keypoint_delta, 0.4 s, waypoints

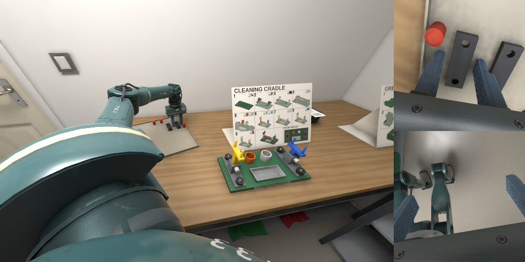R 435 145 -134, 0 100 0, 65 0 -76, 110. L -119 449 666, 0 100 0, -91 0 -41, 37. Base. Head 49 37. Camera 466, 0 60 80, 100 0 0

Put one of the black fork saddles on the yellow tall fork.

R500500500 L500503501513499504487499493 B500500500
